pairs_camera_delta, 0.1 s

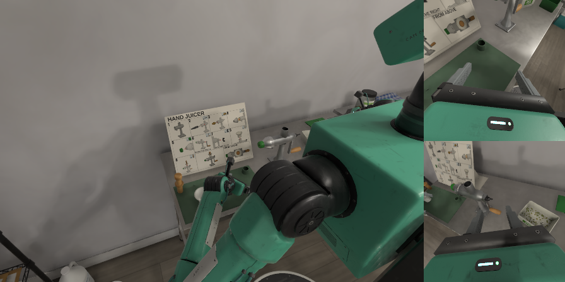R 534 -82 1008, -65 17 74, 59 -50 64, 52. L 123 174 943, 51 8 86, 78 37 -50, 104. Base. Camera 796, -1 -80 -60

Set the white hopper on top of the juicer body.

R: position x=+0 y=+0 z=+0 | L: position x=-59 y=+13 z=-22 rotation rx=-0.3 ry=-1.9 rz=-0.8 | base forward=+0 left=+0 turn_left=+0.0
